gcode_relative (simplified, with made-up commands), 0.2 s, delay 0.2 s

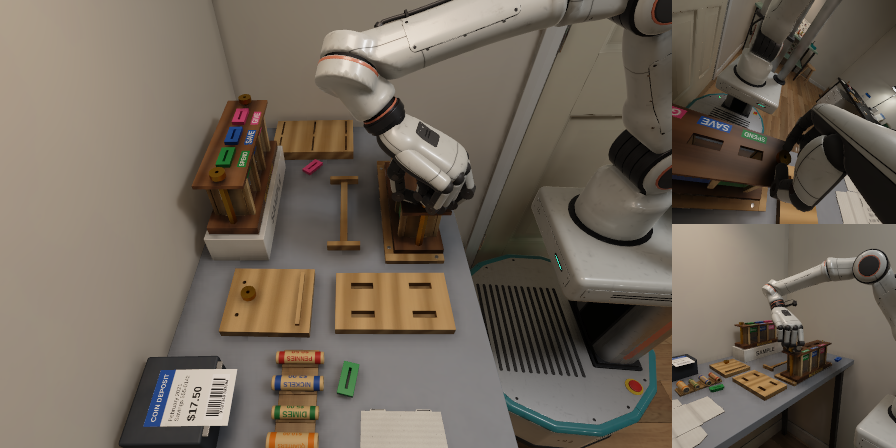R 503 143 133, -4 1 -100, -97 23 4, 12, tips 24 43 154, 25 88 156, 9 64 89, -15 61 80, -31 59 72. Base. Camera 609 644 620, 9 -67 -73, -99 -10 -3

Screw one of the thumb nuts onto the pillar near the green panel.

G91 G1 X-0.3 Y0.1 Z0.1 A0.0 B-0.1 C6.2 S21.8
M100 (thumb) 0.0 -2.9 0.0
M100 (index) -0.1 2.3 0.0
M100 (middle) 0.0 -2.2 8.5
M100 (ring) 0.0 -1.0 5.3
M100 (little) 0.1 -3.4 5.2
